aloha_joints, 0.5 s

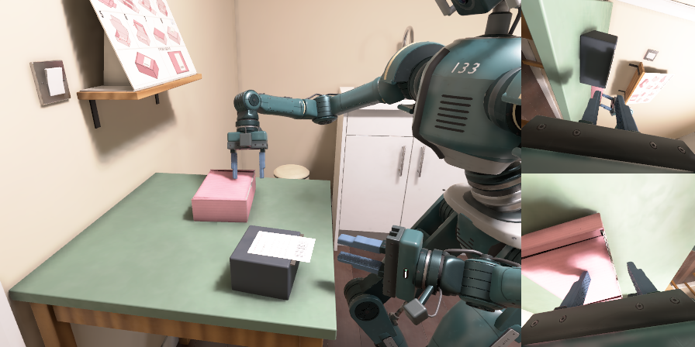R joints 53 47 -47 90 83 -89 -46, 505 -235 859, 4 38 -92, -98 20 4, 66. L joints 65 73 -128 133 -84 -50 43, 351 159 863, 79 -62 -6, 5 -3 100, 26. Torso joints 338. Base. Camera 541 651 1217, -7 -92 -37, -100 9 -2
[1.138, 1.277, -2.241, 2.318, -1.466, -0.877, 0.754, 0.24, 0.925, 0.828, -0.816, 1.570, 1.456, -1.557, -0.802, 0.60, 0.338, 0.000, 0.000, 0.000]

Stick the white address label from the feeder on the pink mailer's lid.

[1.117, 1.235, -2.116, 2.233, -1.459, -0.776, 0.831, 0.17, 0.923, 0.821, -0.822, 1.555, 1.457, -1.562, -0.806, 0.60, 0.337, 0.000, 0.000, 0.000]
